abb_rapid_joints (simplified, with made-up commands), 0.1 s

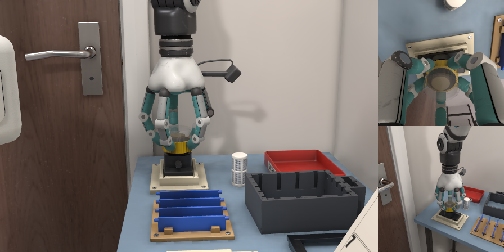R joints -10 45 96 0 39 -145, 615 97 77, 0 0 -100, -91 42 0, 46, tips 0 -30 144, 29 -11 146, 20 25 146, -19 25 145, -28 -10 145. Torso joints 728. Camera -43 -414 307, 78 58 -24, 59 -81 -1
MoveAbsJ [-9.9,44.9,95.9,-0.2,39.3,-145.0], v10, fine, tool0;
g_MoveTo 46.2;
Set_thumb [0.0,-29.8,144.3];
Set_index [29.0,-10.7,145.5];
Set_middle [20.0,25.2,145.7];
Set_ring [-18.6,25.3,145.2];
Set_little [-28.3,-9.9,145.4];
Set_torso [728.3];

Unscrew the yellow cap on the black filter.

MoveAbsJ [-10.1,44.5,96.0,-0.3,39.6,-165.7], v30, fine, tool0;
g_MoveTo 31.2;
Set_thumb [0.0,-8.7,133.3];
Set_index [-4.9,2.7,123.6];
Set_middle [-2.2,-5.2,123.7];
Set_ring [3.5,-2.2,124.2];
Set_little [4.7,4.1,124.4];
